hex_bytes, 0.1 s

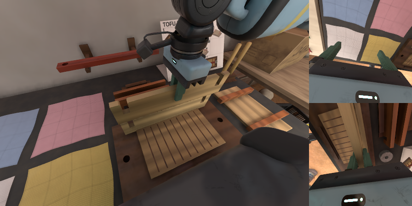R 63 222 221, 0 100 1, -37 -1 93, 16. L -468 166 32, 0 100 0, 93 0 37, 110. Base. Head -22 50. Camera 409, 0 77 64, 100 0 0

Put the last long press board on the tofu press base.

800800800800800800FFF8008008008008008000007337E5800800800
